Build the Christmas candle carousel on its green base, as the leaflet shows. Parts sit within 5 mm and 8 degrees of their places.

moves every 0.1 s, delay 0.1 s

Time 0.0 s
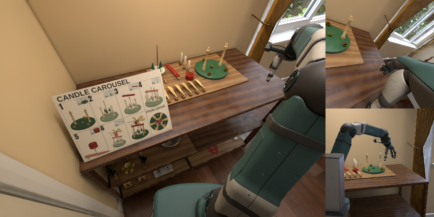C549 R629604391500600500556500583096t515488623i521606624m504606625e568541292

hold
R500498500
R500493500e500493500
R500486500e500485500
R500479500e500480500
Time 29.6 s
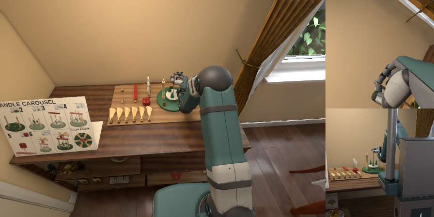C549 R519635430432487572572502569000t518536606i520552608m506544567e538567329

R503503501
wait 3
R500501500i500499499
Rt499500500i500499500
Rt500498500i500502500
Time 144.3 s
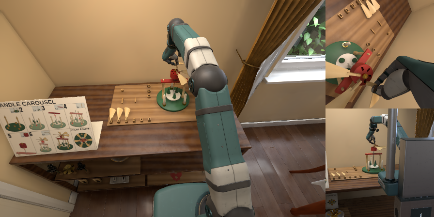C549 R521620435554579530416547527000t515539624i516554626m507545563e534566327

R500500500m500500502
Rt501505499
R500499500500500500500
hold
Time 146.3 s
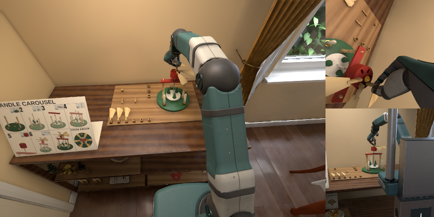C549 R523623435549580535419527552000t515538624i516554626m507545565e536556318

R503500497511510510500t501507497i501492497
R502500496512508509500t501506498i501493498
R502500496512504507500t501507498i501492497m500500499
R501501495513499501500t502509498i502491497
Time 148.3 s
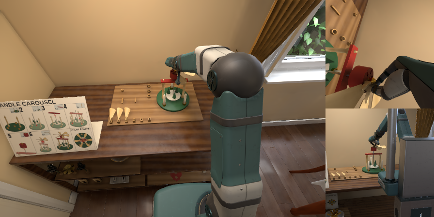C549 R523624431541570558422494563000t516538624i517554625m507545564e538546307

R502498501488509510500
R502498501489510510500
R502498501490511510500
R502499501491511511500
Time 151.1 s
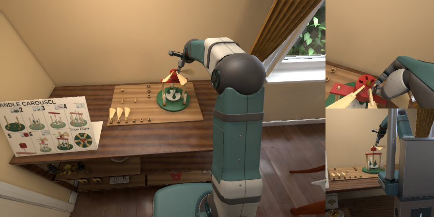C549 R526625427475597507524499597000t516538624i517554625m507545564e542549311

Rt501503499i500497499
Rt500501500i500500501
Rt500498500i500502500
Rt500496500i500504499
hold
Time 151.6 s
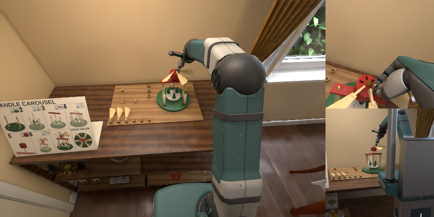C549 R526625427476597507524499597000t515537624i516555626m507545564e542549311

hold
hold
hold
R500498500
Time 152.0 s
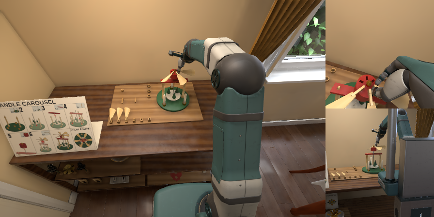C549 R526625427475597507524499597003t515534624i516558625m507545565e542549311

R500493500
R499486500t500497500i499503500m500499503
R498478498501499499500m500499504
R492477494502495497500t500498500
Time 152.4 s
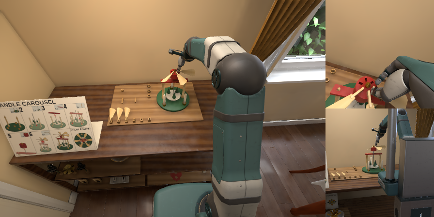C549 R526622427475597507524499597004t515534624i516559625m507545565e542548310

R483484488502490494500m500498504
R476492485503486492500m499498504
R474496483504485492500
R474497483504485492500m500500502
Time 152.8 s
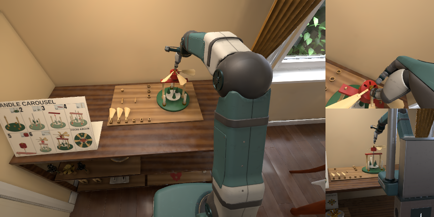C549 R520615423482598508510494599005t515532624i515562625m507542571e541545305

R474499482504485491500
R473503482505484491500m500501501
R473507482505485492500m500501501
R473511482505485492500m500501501
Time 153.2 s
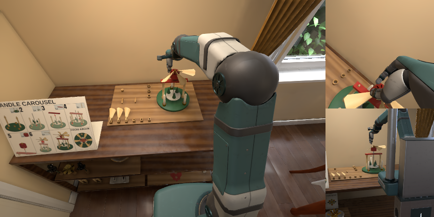C549 R509615415493599512485487598006t515532624i515562625m507542573e538541299

R473514482505485492500m500501501
R473518482505485492500
R473521482505485492500
R474523482506485491500
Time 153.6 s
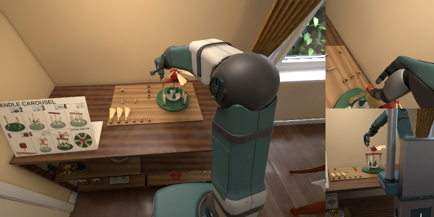C549 R498621408502598519462483591006t515532624i515562625m507543574e535540295

R474524482506485492500
R474524481506485492500
R474524481506485492500
R474525481507485492500
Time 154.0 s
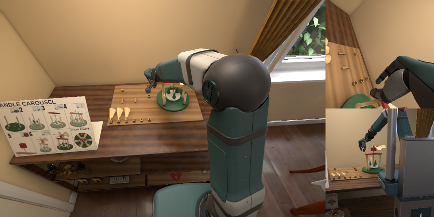C549 R488631401509595530440482578006t515532624i515562625m507543574e532540295

R474525482507485492500
R474525482507486492500
R474525481507486493500
R474525480507486493500
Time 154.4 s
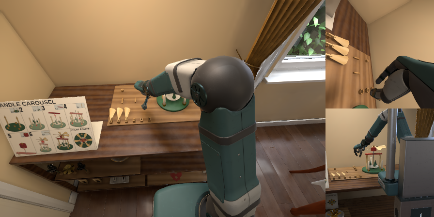C549 R477642393513590542422483560006t515532624i515562625m507543574e527542296

R475525481508485492500
R475525481509485492500
R475525481508486493500
R475525481508486493500
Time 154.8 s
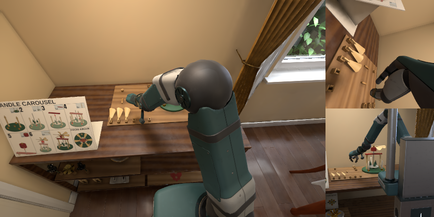C549 R467653386512582556409487540006t515532624i515562625m507543574e520546299

R475526480509486493500
R475526480509486494500
R475525481509487494500
R478522483509488494500
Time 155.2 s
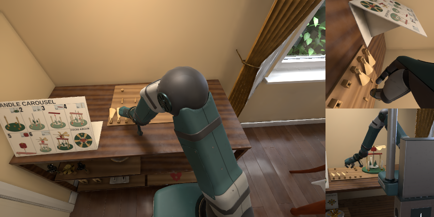C549 R456664378508573568402493518006t515532624i515562625m507543574e512551302

R481519485508490495500
R486514489505492497500
R491509493503495498500
R495504496502497499500
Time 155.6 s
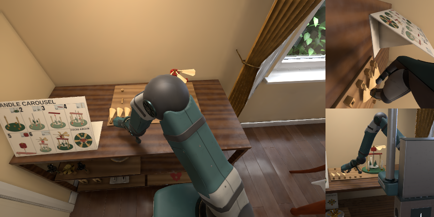C549 R448672373502564577400499503006t515532624i515562625m507543574e505557304

hold
hold
R500500499
hold
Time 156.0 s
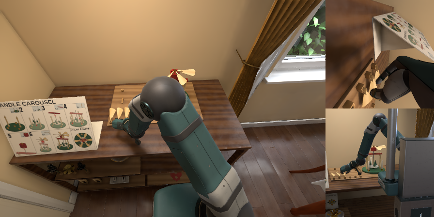C549 R447673372500563578400500500006t515532624i515562625m507543574e503558304

R500500500
hold
R500501501
R500503503
R501507507500501500500
R501512511500502500500
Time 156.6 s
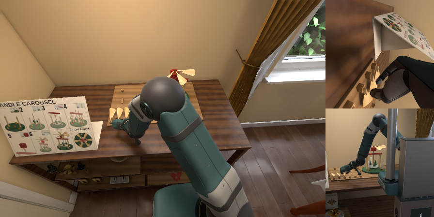C549 R447673372501563578400500500006t515532624i515562625m507543574e503559305

R500514513
R500513513500502500500
R501510511
R501506508500501500500
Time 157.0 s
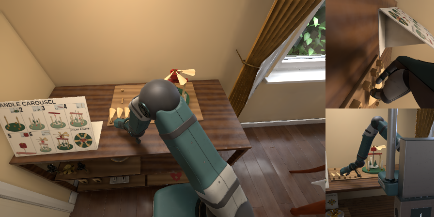C549 R447679377503563578400501503006t515532624i515562625m507543574e501564309

R500503505
hold
hold
Rt500505500i500497500
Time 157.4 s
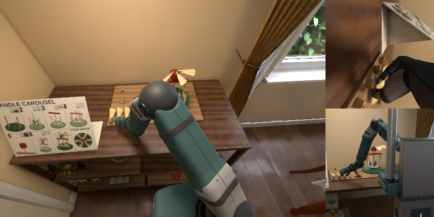C549 R447681380503563578400501504006t515532624i515562625m507543574e501566311

hold
Ri500497500
Rt500504500i500497500
Rt500504500i500497500
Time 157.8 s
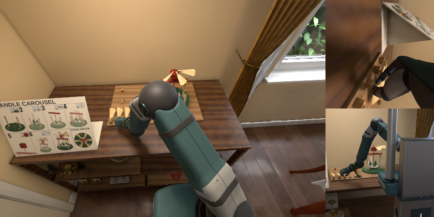C549 R447681380503563578400501504000t515536624i516559625m507543574e501566310

Rt500504500i500496500
Rt500505500i500496500
Rt500499500i501495500
Rt501504499i501497499
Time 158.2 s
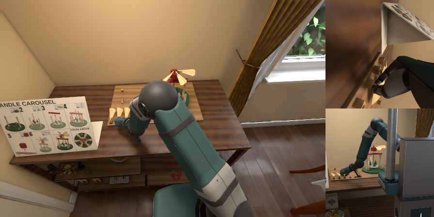C549 R447681380503563578400501504000t515539625i516556626m507543574e501566311

Rt501508497i501494497m500500498
R501501500t501511496i501492496m500500497
Rt501508497i501494498m500500497
Rt501505499i501495499m500500497
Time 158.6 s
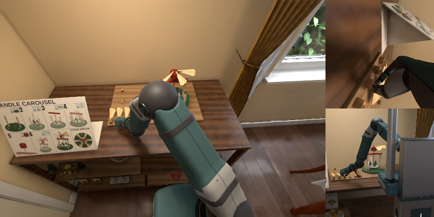C549 R447681380503563578400501504000t515540624i516556625m507544572e501566310

Rt501504499i501496499m500500497
Rm500500497
R500500500t501507498i501493498m500500497
R500496500t501510497i501490497m500500497
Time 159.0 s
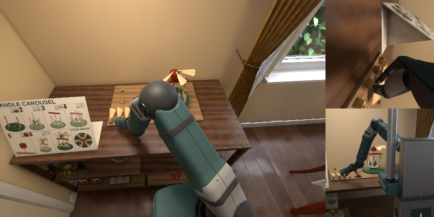C549 R447681380503563578400501504000t515540624i516556625m507544568e501566310

R500490500t502512496i502489496m500500497
R501481501t501508498i501493498m500500497
R504474503500501500500t501506498i501495498m500501498
R508465507499502498500m500501500
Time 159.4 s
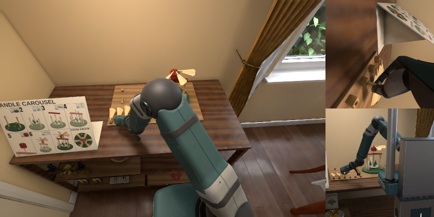C549 R447675380504563578400501504000t515540625i516555626m507544564e502563309

R512458510498502497500i501494498
R515453511498503497500
R517450512498503497500
R517448513497503496500
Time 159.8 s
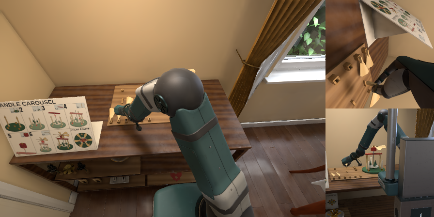C549 R453656384509565576400505507000t515540624i516556626m507545565e511552302

R518448514497504496500
R519449515497504497500t501507498i501492497
R521451517497504496500t501506498i501494498
R525455520496505495500t501507498i501493498
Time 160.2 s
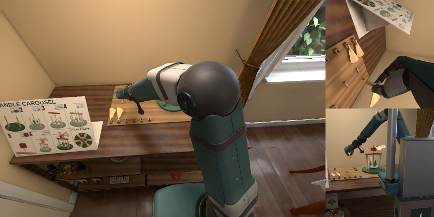C549 R460634389516567572401510512000t515540624i516555625m507545565e521542293

R531461524495506494500t501509497i502491497m500500499
R536470528494506493500i502490496
R540478532493507493500t501511496i502489495m500500498
R543487534492507493500t501512495i501488495
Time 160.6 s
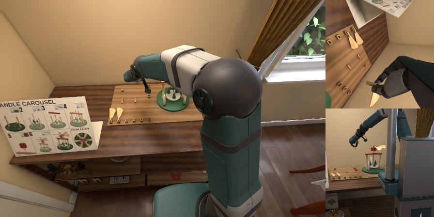C549 R474619400528571565404520519000t515540624i517555625m507545564e528540291

R545492535492507493500t501513495
R546495535491507494500
R546497535491507494500t502512496
R547497535491506494500i502487495
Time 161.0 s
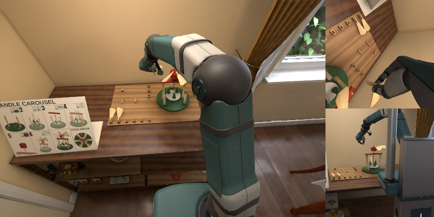C549 R493615414541575551409533525000t515541624i516555625m507545563e529544301

R546497534491506495500
R545497533491506496500
R542498532492505496500
R534504526493504497500
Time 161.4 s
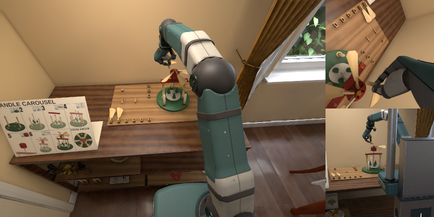C549 R512614428551578536414543528000t515541624i516555625m507545563e532554316

R525510518495502498500
R514512509498501499500
R505511503t502510496i502489496
R501506501t501506498i501493498
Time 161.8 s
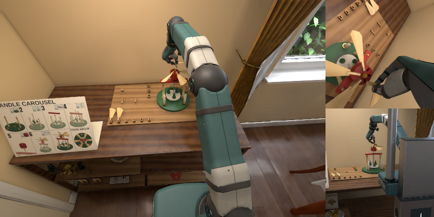C549 R521619434554579530416547527000t515541624i516555625m507545563e534565326

Rt501505499i501494499m500500501
hold
Ri501494498m500500502
Rt501506498
